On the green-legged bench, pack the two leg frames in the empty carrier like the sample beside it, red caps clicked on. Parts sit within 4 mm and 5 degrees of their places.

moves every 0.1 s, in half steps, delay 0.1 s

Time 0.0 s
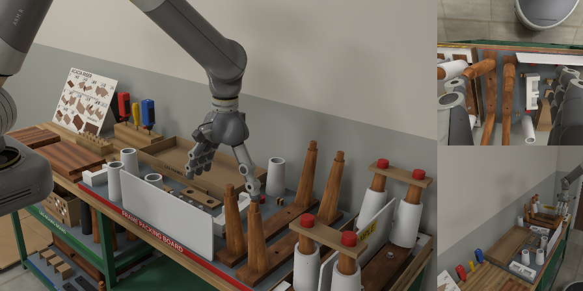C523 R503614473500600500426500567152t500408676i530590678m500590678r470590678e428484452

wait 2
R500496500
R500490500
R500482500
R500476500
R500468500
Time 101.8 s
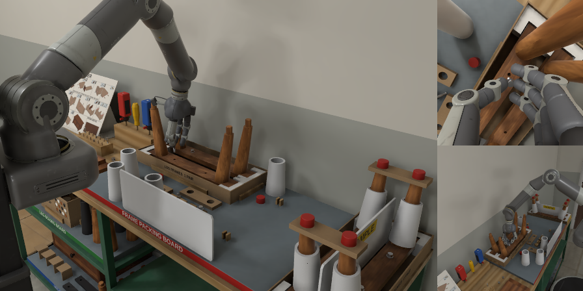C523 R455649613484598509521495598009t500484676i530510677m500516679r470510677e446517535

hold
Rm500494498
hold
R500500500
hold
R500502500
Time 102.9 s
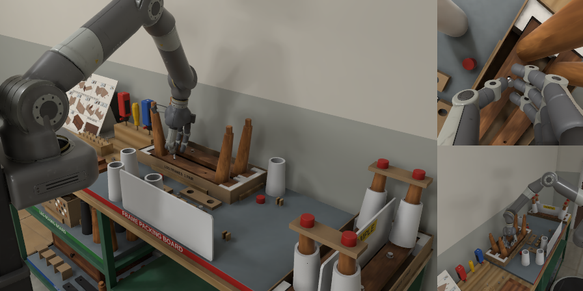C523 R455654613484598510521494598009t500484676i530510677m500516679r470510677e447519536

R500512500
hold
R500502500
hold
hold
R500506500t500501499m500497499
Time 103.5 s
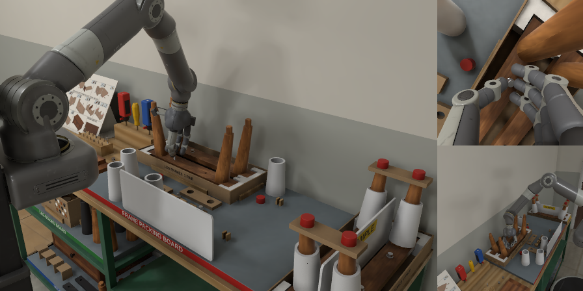C523 R455656613484598510521494598009t500484676i530510677m500516679r470510677e447520537

R500514500t500501500m500499500
R500516500t500499500i500502500m500502500r500502500
R501508498t500497500i500503500m500503500r500503500
R503488495t500496500i500505500m500504500r500505500
R505468486500496500500t500492500i500510501m500507500r500510501
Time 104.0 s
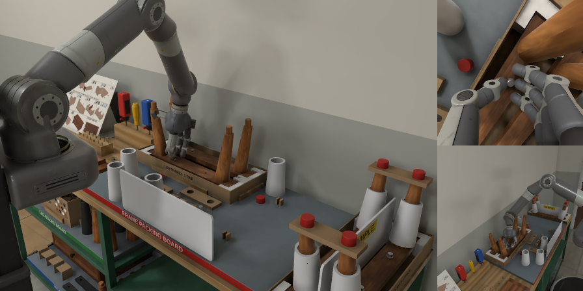C523 R455658613485598510521494598015t500481676i530513677m500519679r470513677e447521537

R513472458501484498500t500493500i500510501m500505500r500510501
R524486429502474497500
R532494410502470494500t500497500i500504500m500501499r500504500
R534494404502468494500m500500499r500502500
R531494402501466496500
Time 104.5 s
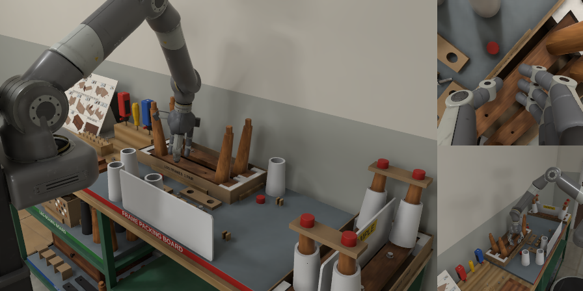C523 R461654596486599509501491600026t500475676i530523678m500524678r470523678e451513528

R534494401501464496500
R535494402501466496500
R534494401499466494500
R534494401500466493500
R533494403501466496500
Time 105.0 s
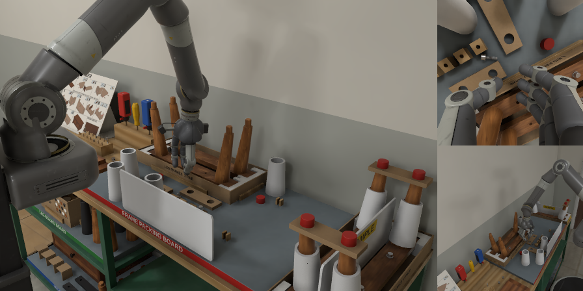C523 R471652566490599506464491593027t500474676i530524678m500524678r470524678e458503508

R534494401501466496500
R534496401501466496500
R534496401500466493500
R533496403500468493500
R530500410501470496500
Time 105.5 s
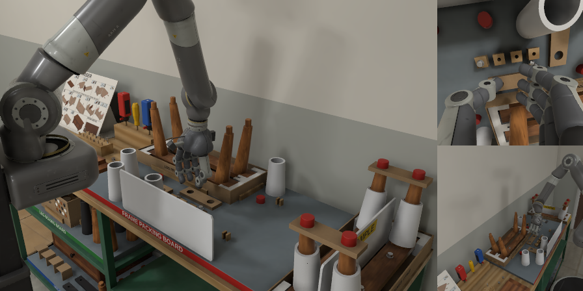C523 R480651541493600505438492578027t500474676i530524678m500524678r470524678e461498493

R527508424501474496500
R518524451500484497500
R507534480498494499500
R501524496
hold
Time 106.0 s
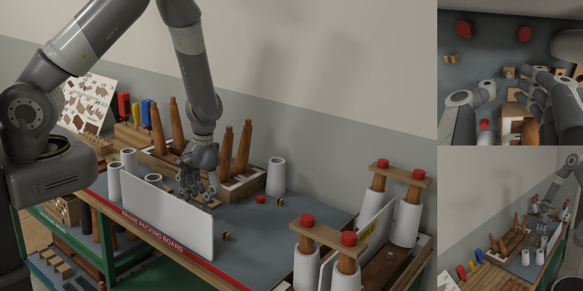C523 R485656527495600504426493566027t500474676i530524678m500524678r470524678e466499484

R498500499500500500500
R500500500
hold
hold
hold
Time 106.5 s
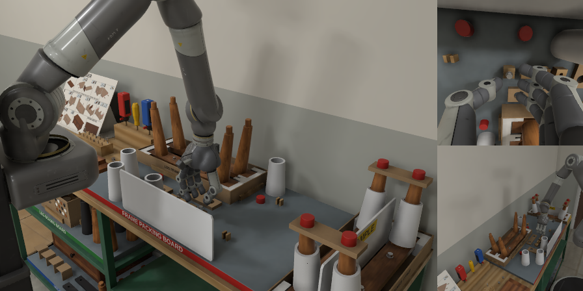C523 R485656527495600504426493566027t500474676i530524678m500524678r470524678e466499484

R500512500
R500526500
R500530500
R500528500
R500524500
